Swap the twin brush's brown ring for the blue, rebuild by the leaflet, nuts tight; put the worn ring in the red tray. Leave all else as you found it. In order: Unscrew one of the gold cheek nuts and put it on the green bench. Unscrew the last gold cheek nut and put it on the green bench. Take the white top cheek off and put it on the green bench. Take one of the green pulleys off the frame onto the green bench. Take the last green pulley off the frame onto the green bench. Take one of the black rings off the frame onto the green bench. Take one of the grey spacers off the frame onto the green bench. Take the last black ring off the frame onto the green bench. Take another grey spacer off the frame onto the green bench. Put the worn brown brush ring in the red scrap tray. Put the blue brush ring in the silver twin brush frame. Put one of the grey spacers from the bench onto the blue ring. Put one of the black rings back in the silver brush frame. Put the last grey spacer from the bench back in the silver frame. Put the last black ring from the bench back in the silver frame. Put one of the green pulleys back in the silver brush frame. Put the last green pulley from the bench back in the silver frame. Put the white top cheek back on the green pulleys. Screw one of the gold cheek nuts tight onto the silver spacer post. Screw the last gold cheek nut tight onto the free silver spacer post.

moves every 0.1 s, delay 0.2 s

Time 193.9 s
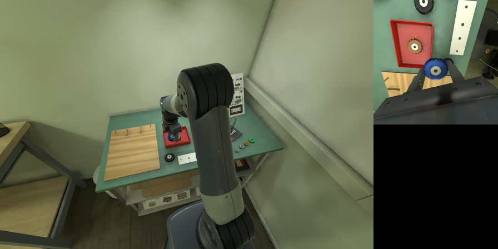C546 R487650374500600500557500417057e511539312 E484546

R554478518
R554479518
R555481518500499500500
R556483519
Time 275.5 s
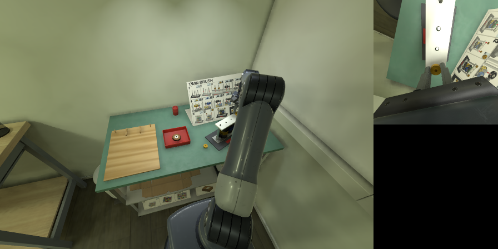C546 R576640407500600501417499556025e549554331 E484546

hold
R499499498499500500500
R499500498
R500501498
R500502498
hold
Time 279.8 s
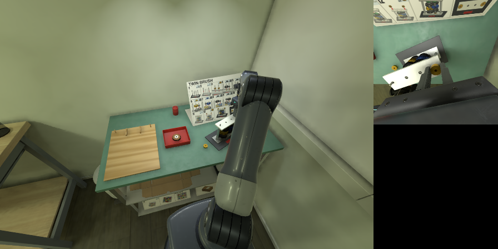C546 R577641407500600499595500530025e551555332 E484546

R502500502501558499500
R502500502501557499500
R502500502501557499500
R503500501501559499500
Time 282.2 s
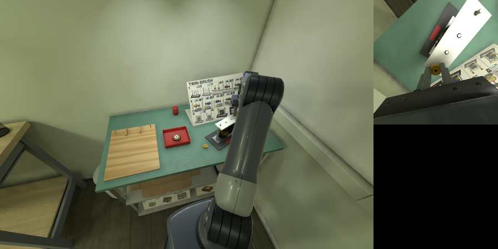C546 R576642407500600500400500508029e550555332 E484546

hold
R500499499500494499500
R500499499500482499500
R499499499500467500500
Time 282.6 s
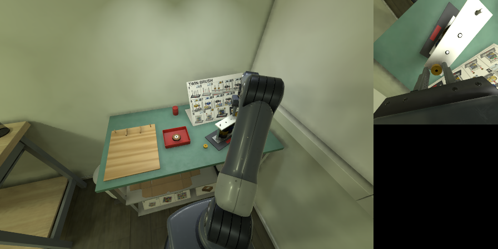C546 R577642407500600500400500504034e549555332 E484546

R499499500500453501500
R500499500500446501500
R500500499501444500500
R500499499501443500500
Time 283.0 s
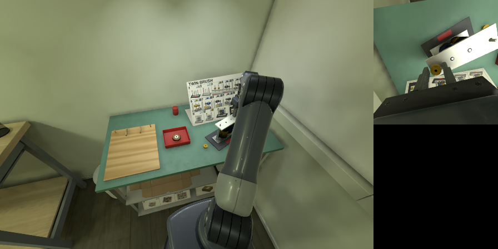C546 R576642407500600500418500442034e549556332 E484546

R500499499500443500500
R500500500500443500500
R500499500500443500500
R500499499500443500500
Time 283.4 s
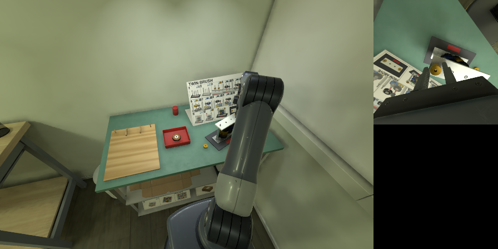C546 R576642407500600500491500400034e549556332 E484546

R500499499500443500500
R500499499500443500500
R500499499500443500500
R500500500500443500500
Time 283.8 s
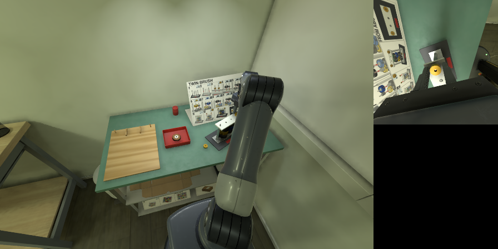C546 R577642407500600500571500429034e549555332 E484546

R500500500500443500500
R500499499499442500500
R500499499500443500500
R499499500500444500500
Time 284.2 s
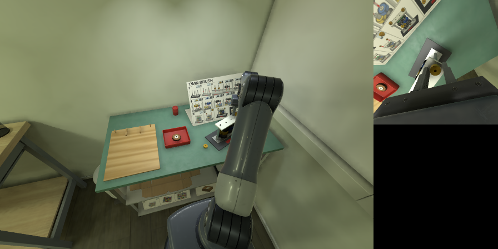C546 R577642407500600500600500509034e549556332 E484546

R500499499500442500500
R500500499500443500500
R500500499500443500500
R499499500500443500500
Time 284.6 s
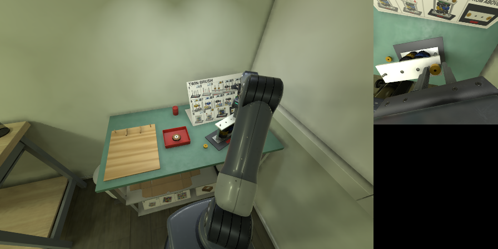C546 R577642407500600500557500582034e549556332 E484546

R500499500500444500500
R500499499500449500500
R500499499500460500500
R500499499500475500482
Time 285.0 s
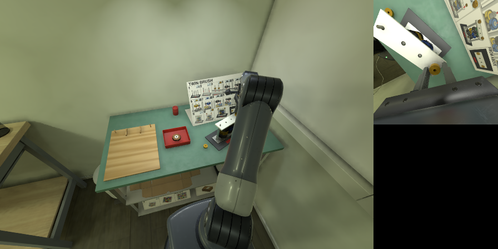C546 R576642407500600500478500598034e549556332 E484546

hold
R500499499500498500500
hold
hold
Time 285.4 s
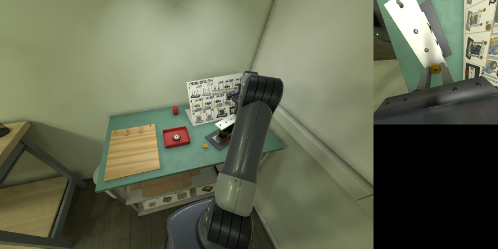C546 R577642407500600500457500590026e549556333 E484546

hold
R499499500501512500500
R499499500501527500500
R499499500500541500500
R499499500500552500500
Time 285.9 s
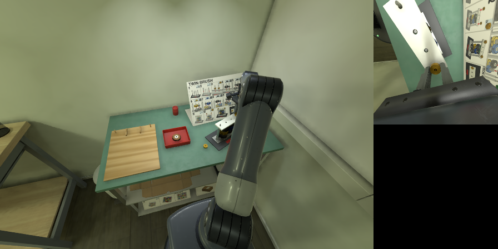C546 R577642407501600500468500595026e549556332 E484546

R499499501501557500500
R499499501501557500500
R499499501501558500500
R499499501501558500500
